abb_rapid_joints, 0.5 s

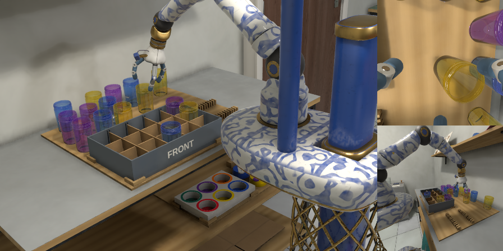R joints 2 47 -2 78 19 41 15, 687 11 159, 28 17 -95, 84 -52 15, 92, tips 0 -54 147, 47 27 146, -46 27 147. Torso joints 589. Base. Camera -712 1104 803, 66 -61 -43, -70 -72 -5
MoveAbsJ [1.8,47.1,-2.1,77.7,18.6,40.9,14.8], vmax, fine, tool0;
g_MoveTo 91.6;
Set_thumb [0.0,-54.1,146.7];
Set_index [46.5,27.0,146.4];
Set_middle [-46.2,26.9,147.0];
Set_torso [588.9];
Set_base [0.0,0.0,0.0];

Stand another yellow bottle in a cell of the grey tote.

MoveAbsJ [2.4,61.8,-3.4,50.0,17.5,52.7,18.1], vmax, fine, tool0;
g_MoveTo 92.2;
Set_thumb [0.0,-54.4,146.7];
Set_index [46.8,27.3,146.4];
Set_middle [-46.5,27.0,147.0];
Set_base [0.0,0.1,0.0];
